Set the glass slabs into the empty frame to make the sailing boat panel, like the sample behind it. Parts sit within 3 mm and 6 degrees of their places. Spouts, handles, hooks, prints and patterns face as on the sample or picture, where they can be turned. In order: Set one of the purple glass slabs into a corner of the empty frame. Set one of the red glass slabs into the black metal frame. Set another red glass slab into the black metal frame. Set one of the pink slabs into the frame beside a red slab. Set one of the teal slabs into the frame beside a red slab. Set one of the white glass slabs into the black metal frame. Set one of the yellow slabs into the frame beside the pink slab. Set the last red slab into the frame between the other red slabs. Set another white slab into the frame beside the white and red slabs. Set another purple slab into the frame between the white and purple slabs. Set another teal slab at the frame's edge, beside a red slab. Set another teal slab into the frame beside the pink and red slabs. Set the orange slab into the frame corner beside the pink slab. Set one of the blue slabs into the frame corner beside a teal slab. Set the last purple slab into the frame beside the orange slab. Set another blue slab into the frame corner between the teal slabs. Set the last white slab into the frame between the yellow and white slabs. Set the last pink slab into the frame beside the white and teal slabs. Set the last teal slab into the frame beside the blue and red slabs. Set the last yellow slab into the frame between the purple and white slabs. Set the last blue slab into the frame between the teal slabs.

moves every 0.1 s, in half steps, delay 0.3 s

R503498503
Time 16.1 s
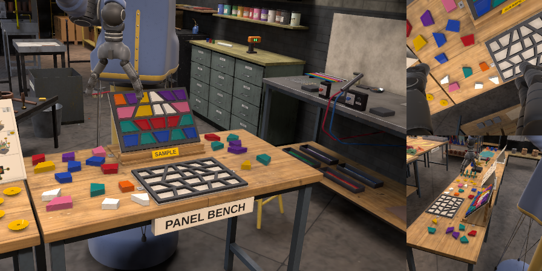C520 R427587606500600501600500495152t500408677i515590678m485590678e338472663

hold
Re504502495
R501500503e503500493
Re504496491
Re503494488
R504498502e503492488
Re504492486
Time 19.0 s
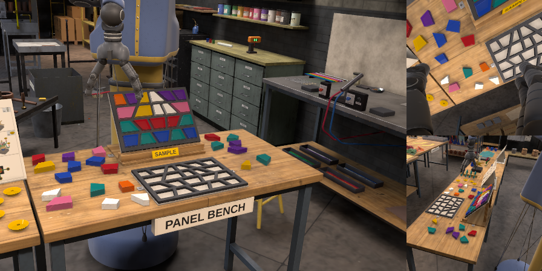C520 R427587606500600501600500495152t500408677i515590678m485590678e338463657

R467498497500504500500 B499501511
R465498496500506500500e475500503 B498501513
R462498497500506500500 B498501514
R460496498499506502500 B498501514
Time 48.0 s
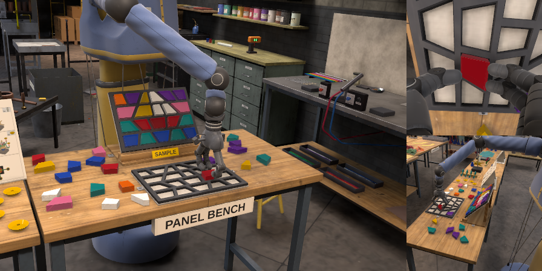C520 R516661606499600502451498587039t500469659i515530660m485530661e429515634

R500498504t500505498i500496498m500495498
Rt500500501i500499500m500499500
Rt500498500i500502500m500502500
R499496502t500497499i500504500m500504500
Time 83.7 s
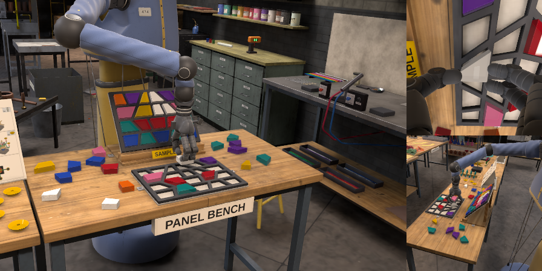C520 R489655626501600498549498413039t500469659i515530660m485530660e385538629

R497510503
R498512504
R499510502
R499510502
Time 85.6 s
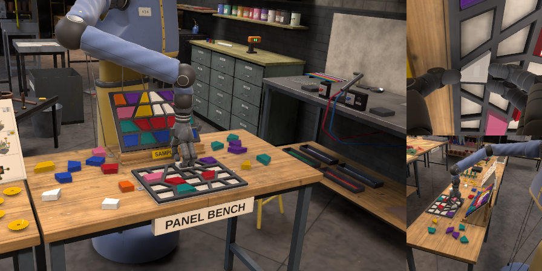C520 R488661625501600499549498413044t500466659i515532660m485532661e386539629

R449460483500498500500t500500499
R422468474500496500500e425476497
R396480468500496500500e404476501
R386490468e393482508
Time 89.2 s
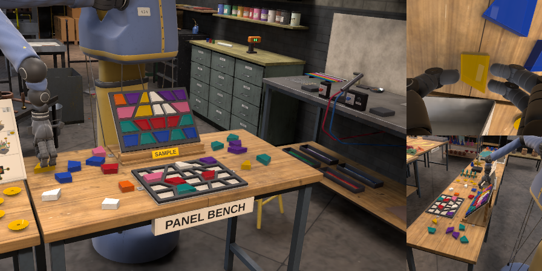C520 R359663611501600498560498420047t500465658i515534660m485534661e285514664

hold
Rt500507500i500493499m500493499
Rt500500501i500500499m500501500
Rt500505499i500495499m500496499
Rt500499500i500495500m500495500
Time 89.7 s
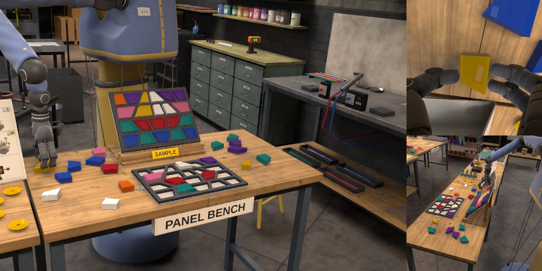C520 R359663611501600498560498420041t500468658i515531660m485531660e285515664

Rt500501500i500495501m500495500
Ri500501500m500499500
Rt500505499i500499499m500499499
Rt500508497i500496498m500496498
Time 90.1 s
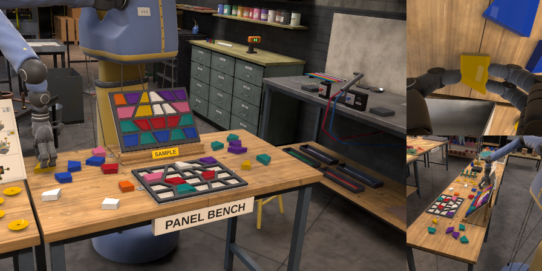C520 R359663611501600498560498420039t500467659i515529660m485529661e285515664

Rt500510496i500493497m500493497
hold
Rt500510496i500492497m500492497
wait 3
R501492503
R501484503
R503472503
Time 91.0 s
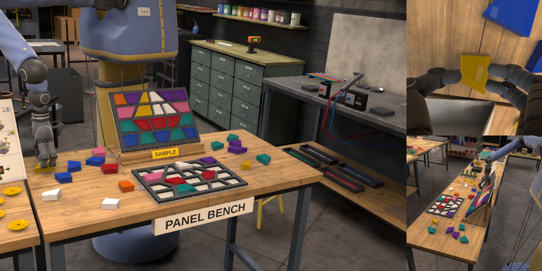C520 R359663611501600498560498420039t500468659i515530660m485530660e285515664

R509460504500502500500
R532452502
R563450500500502500500
R594460498500502500500
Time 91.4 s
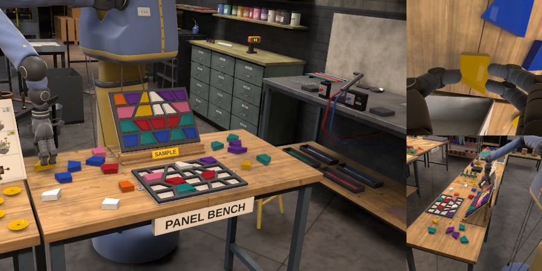C520 R360657611501600498559498419039t500468659i515530660m485530660e284513666

R621474496500504500500e568522441
R632486496
R645488495500504500500
R644494497500504500500
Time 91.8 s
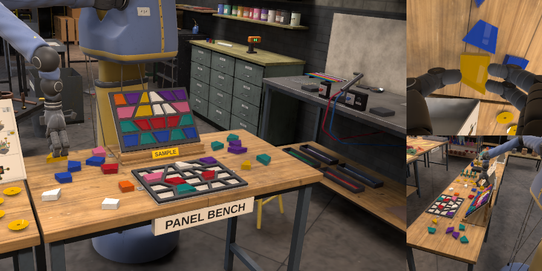C520 R377651610501600498558498418039t500468659i515530660m485530660e291516659

R635498498500504500500
R634496499500504500500
R634496499e612524449
R635496498498504499500e617522453
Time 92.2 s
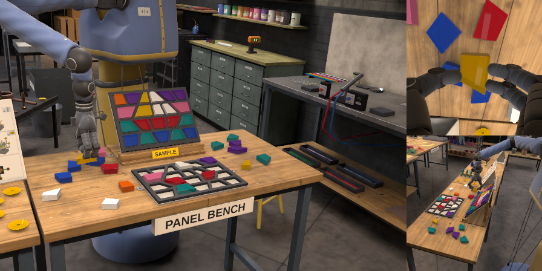C520 R407650608501600499555498417039t500468659i515530660m485530660e313522645

R636496496e619520458
R635496498498504499500e619520465
R634494499
R633496499498504499500
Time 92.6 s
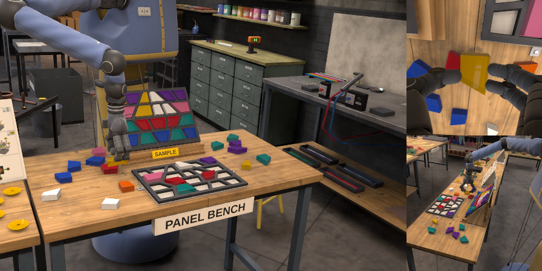C520 R436650606501600499553498415039t500468659i515530660m485530660e338527634

R633500499
R622504499500504500500e619516489
R606508501
R576510499498502499500
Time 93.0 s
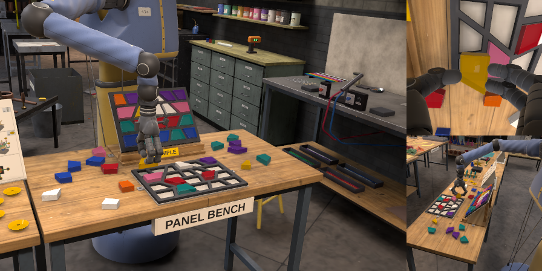C520 R468651605501600499551498414039t500468659i515530660m485530660e364531629

R540510502
R514504502
R503498503499500497500
hold
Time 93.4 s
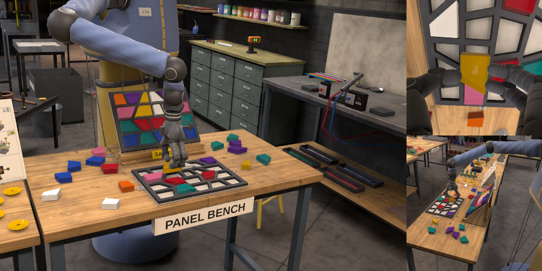C520 R481653604500600499549499413039t500468659i515530660m485530660e381534628

hold
hold
R501502503t500511495i500492498
R499510502
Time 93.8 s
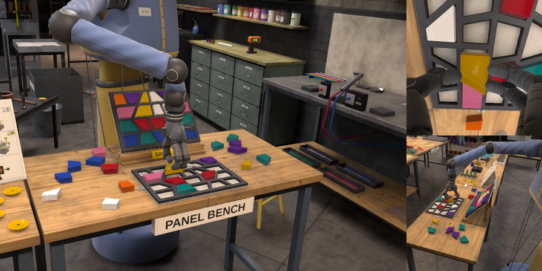C520 R482654604501600498549498413039t500468659i515530660m485530660e381534628

R499514502
R498516504
R500516504
R500516504
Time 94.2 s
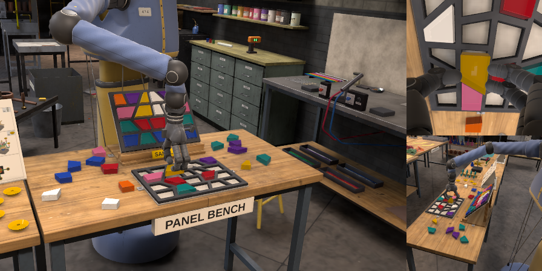C520 R482656604501600498549498413039t500469659i515530661m485530661e382535628

R501510503
R499506502
hold
hold
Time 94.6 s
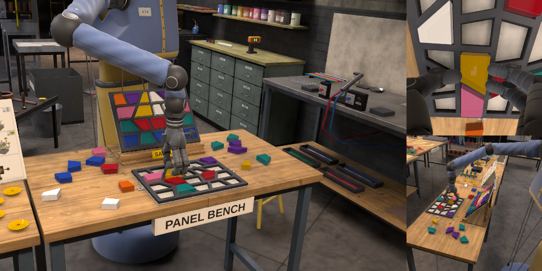C520 R482660604501600498549498413039t500469659i515530661m485530661e382538629

R501498503t500508496i500494498m500494497
R501500503t500503499i500498499m500498499
Rt500499500i500501500m500501500
R498498504t500498500i500502500m500502500
R498490504t500496500i500504500m500504500
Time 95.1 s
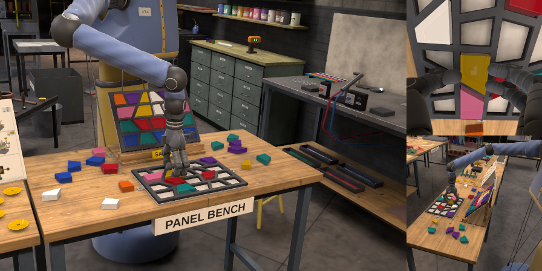C520 R482661604501600498549498413039t500468659i515530660m485530660e382538629

R497478503t500496500
R490464504
R474458506500504500500t500499500e474476496
R446460510500508500500
R417468511500510500500
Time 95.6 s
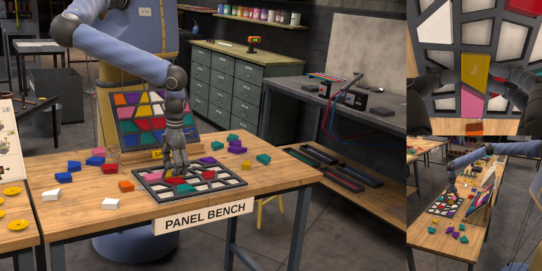C520 R482658604501600498549498413046t500465659i515533661m485533661e380536628

R397482514502510501500
R384490515502512501500t500501500
R380496517500512500500
R378498519500512500500e391486522
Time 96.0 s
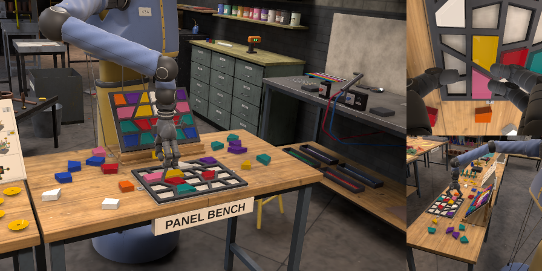C520 R468651606501600498544497410047t500464659i515534661m485534661e364532629

R380502517502512501500e399486525
R385508517502512501500e406490528
R401516515500510500500e419494527
R419518512500508500500
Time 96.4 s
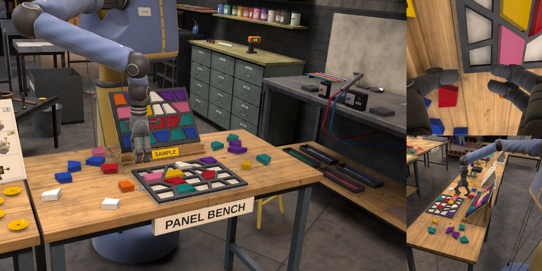C520 R442651609501600498536497407046t500465659i515534661m485534661e339529634

R447518508500506500500
R474512506502504501500
R492506503
hold
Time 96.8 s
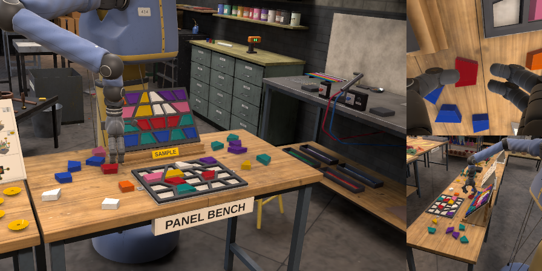C520 R422656612501600498529497404046t500465659i515534661m485534661e325528639

hold
hold
R500498506
R501504509
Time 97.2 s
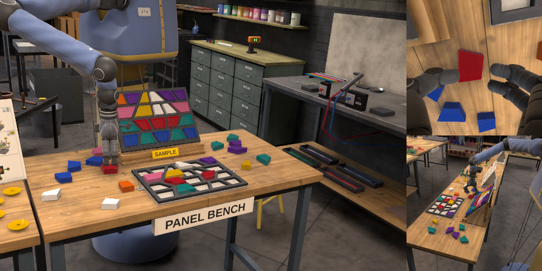C520 R420657612501600499528498404046t500465659i515534661m485534661e324528639

R501508509
R501512509
R500514506
R500516506
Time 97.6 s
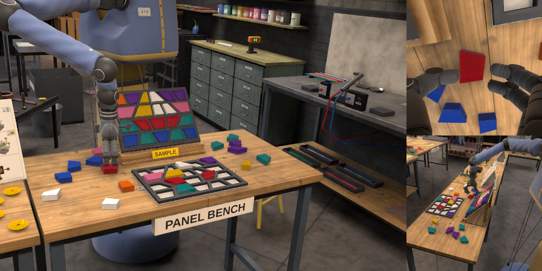C520 R420658613501600499528498404046t500465659i515534661m485534661e324528639

R500512504
R498508504
R499502502
hold
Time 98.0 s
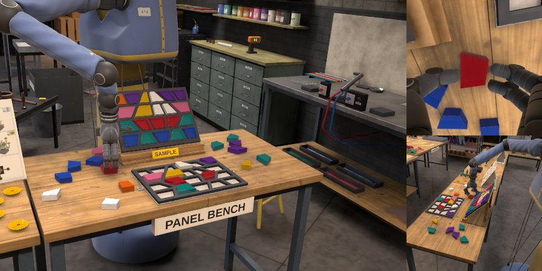C520 R421662614501600499528499404046t500465659i515534661m485534661e325530639

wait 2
Rt500507500i500493500m500493500
Rt500499500i500501500m500501500
Rt500505498i500495498m500495498
Rt500502499i500498499m500498499
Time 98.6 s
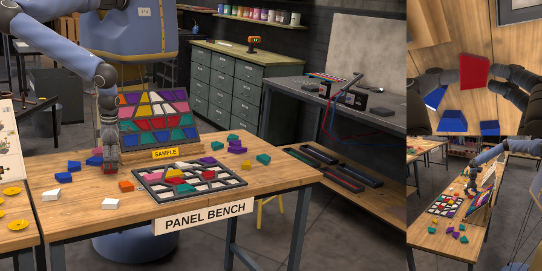C520 R421663614501600499528498404041t500468659i515531661m485531661e325530639

Rt500505499i500496499m500496499
Rt500504499i500496499m500496499
hold
Rt500505498
R501492503i500495499m500495499
R501484503t500506498
R504472502i500494498m500494498
R510460502t500507497i500493498m500493498
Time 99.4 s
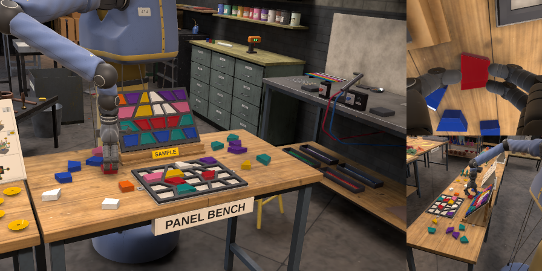C520 R421663614501600499528499404039t500469659i515530660m485530660e325530639

R533452499499496502500
R564452492499494502500t500509496i500492497m500493497e548490479
R596460483500492500500
R621472479500490500500t500510496m500492497
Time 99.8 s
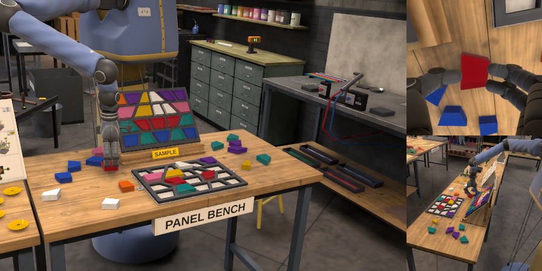C520 R422657613501600498528498404039t500469659i515530660m485530660e326529639

R633486477499490502500
R637492477500490500500e629514471
R637494479500490500500
R635494478498490499500
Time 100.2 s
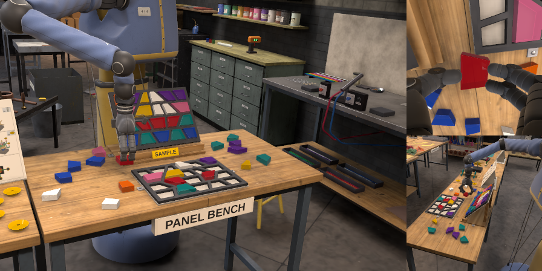C520 R447650608501600499535498406039t500469659i515530660m485530660e347530632

R637496479498490499500
R632498479498490499500e637510498
R623502480498490499500e630508504
R605508483496490498500e611510509
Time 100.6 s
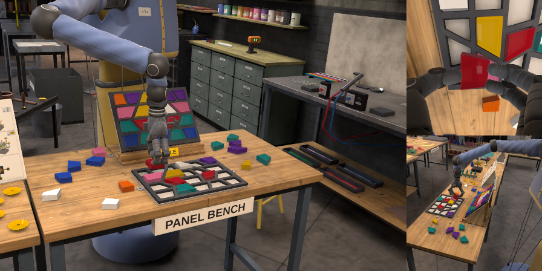C520 R473650603501600499541499409039t500469659i515530660m485530660e376533628

R572512489496492498500
R539508495
R513506499498498499500
R504500502
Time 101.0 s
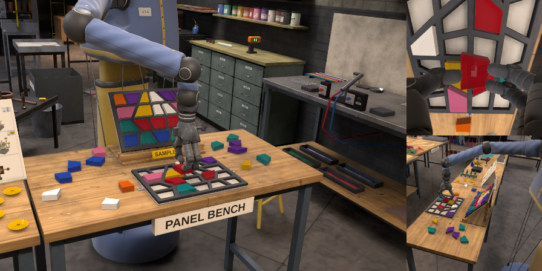C520 R498652598501600499548499412039t500469659i515530660m485530660e399534629

hold
R501496503
hold
R499500502
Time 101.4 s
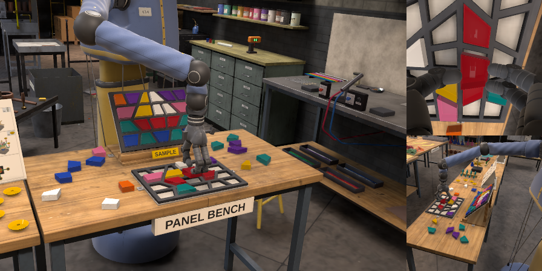C520 R501653597501600499549498413039t500469659i515530660m485530660e402535629

R499506502
R498512504
R500516504
R501516503
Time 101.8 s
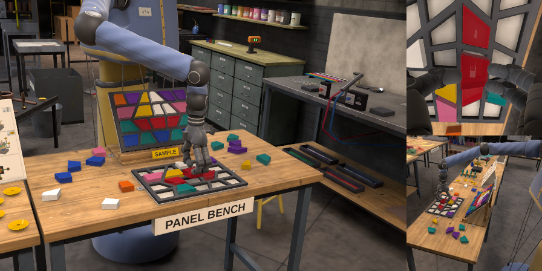C520 R501654597501600498549498413039t500469659i515530660m485530660e402535630

R499514502
R499510502
R499508502
R499504502
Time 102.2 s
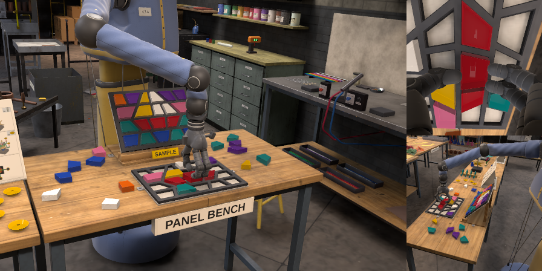C520 R501659597501600499549498413039t500469659i515530660m485530660e403538630

hold
hold
hold
R501498503t500505498i500496499m500496499
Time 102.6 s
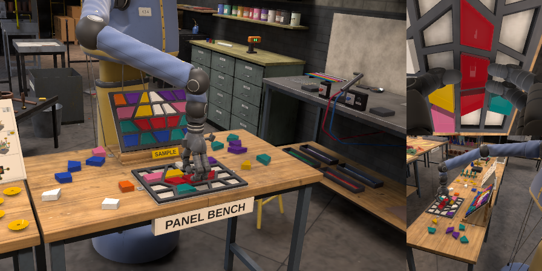C520 R501660597501600499549498413039t500469659i515530660m485530660e403539630

Rt500499500i500499500m500499500
Rt500498500i500502500m500502500
Rt500497500i500503500m500503500
R498488504t500496500i500504500m500504500
R497478503
R487466499500496500500t500499500
R473460493500490500500
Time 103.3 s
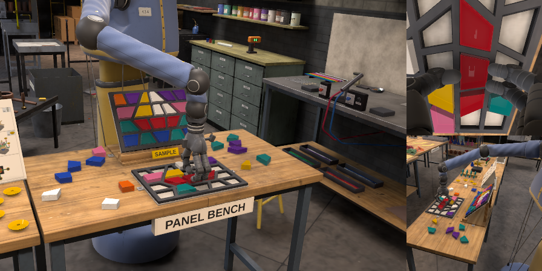C520 R501661597501600498549498413043t500467659i515532661m485532661e403538630

R445460481500482500500e453472489
R416468472500474500500e432468487
R392480464500470500500
R381490459502468501500
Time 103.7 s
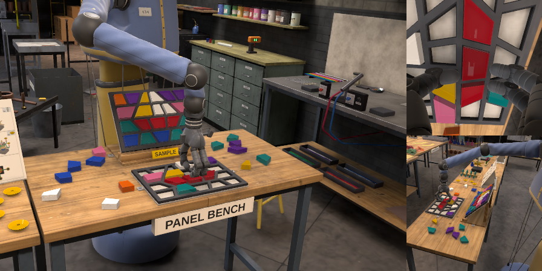C520 R497654596501600498554498416046t500465659i515534661m485534661e396534628

R377496458502468501500
R376498455499468502500
R375496457499468502500e416482504
R379494458500468500500e422482506
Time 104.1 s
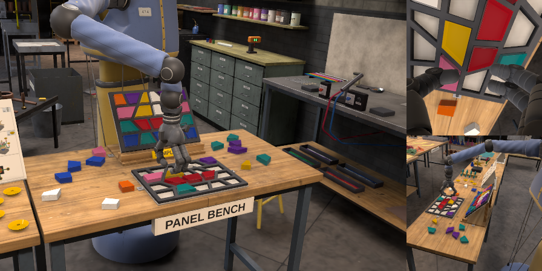C520 R471651586502600499574498432046t500465659i515534661m485534661e375529627

R375494457500468500500e420484510
R375496457500468500500e429488510
R377496458499468502500e437490511
R376494455499468502500e441492512
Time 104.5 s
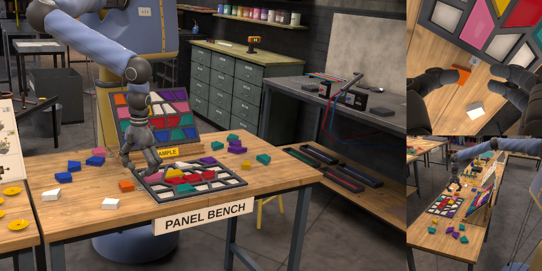C520 R447651577502600499586498449046t500465659i515534661m485534661e355524629

R375496457500468500500e442490515
R374498459500468500500
R379500458499468502500
R384508461499470502500
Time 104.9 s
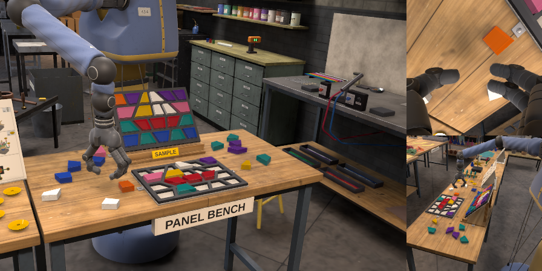C520 R420651568502600499596498472046t500465659i515534661m485534661e339521633

R397514466499472502500
R416518474499474502500
R449516483499482502500
R475510492500490500500
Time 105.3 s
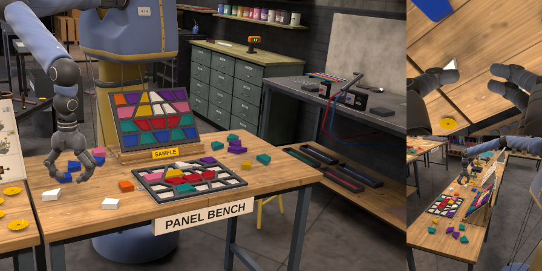C520 R394653558502600500600498495046t500465659i515534661m485534661e329521636

R493502501
R497498503
hold
hold
